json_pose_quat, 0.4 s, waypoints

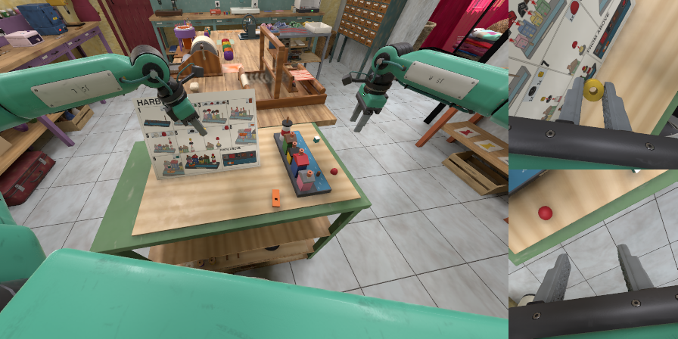R 714 -289 186, 0 1 -100, 100 0 0, 56. L 563 245 216, 20 -27 -94, -80 -60 0, 22. Base. Camera 133 11 555, 64 9 -76, 14 -99 0
{"right": {"position": [0.714, -0.289, 0.186], "rotation": [0.003, -0.708, -0.706, -0.006], "gripper": 0.056}, "left": {"position": [0.563, 0.245, 0.216], "rotation": [0.075, 0.882, -0.440, 0.153], "gripper": 0.022}, "base": [0.000, 0.000, 0.000]}

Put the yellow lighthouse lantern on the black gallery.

{"right": {"position": [0.714, -0.289, 0.187]}, "left": {"position": [0.589, 0.093, 0.217], "rotation": [0.074, 0.895, -0.410, 0.158], "gripper": 0.000}}
